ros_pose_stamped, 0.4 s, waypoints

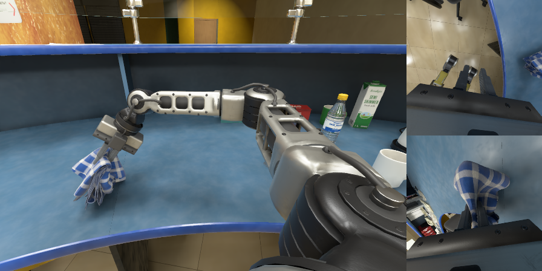R 564 -249 109, 42 49 -77, -49 -59 -64, 13. L 430 30 188, 0 0 -100, 35 -94 0, 24. Camera 93 -74 405, 52 -72 -46, -81 -58 0
right_pose: {position: {x: 0.5640, y: -0.2495, z: 0.1090}, orientation: {x: -0.884, y: 0.319, z: -0.120, w: 0.321}}
right_gripper: {position: 0.0126}
left_pose: {position: {x: 0.4303, y: 0.0295, z: 0.1885}, orientation: {x: -0.985, y: -0.175, z: 0.001, w: 0.000}}
left_gripper: {position: 0.0242}

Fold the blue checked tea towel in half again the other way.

right_pose: {position: {x: 0.5633, y: -0.2487, z: 0.1076}, orientation: {x: -0.884, y: 0.320, z: -0.119, w: 0.320}}
right_gripper: {position: 0.0075}
left_pose: {position: {x: 0.4302, y: 0.0297, z: 0.1878}, orientation: {x: -0.985, y: -0.175, z: 0.001, w: 0.000}}
